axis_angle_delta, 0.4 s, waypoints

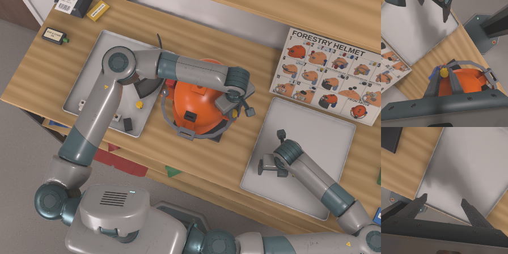R 425 -361 98, 0 0 -100, 25 -97 0, 111. L 549 -154 238, 0 0 -100, -83 55 0, 26. Base. Camera 28 -255 1657, 28 15 -95, 32 -95 -6

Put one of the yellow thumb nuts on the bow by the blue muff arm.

right position: 0.0 0.0 0.0
left position: 0.0 0.0 -1.2; gripper: 2.1
base: 0.0 0.0 0.0
